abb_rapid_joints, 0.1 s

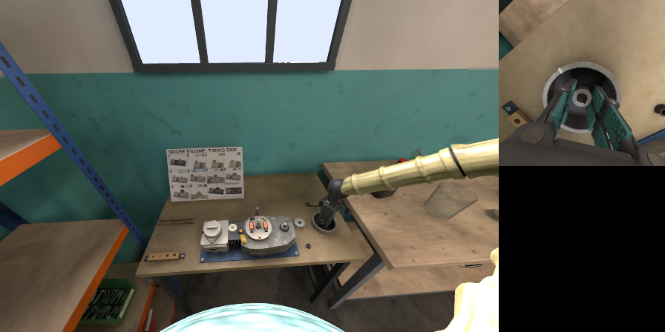R joints 128 53 15 117 -86 -43 9, 594 -414 846, 0 0 -100, -62 79 0, 29. Torso joints 712. Camera 136 -8 1574, 79 -6 -61, -7 -100 0
MoveAbsJ [127.7,53.0,15.3,116.8,-86.1,-43.0,9.1], vmax, fine, tool0;
g_MoveTo 29.1;
Set_torso [712.0];

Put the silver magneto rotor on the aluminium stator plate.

MoveAbsJ [127.7,53.0,15.3,116.8,-86.2,-42.9,9.2], vmax, fine, tool0;
g_MoveTo 0.0;
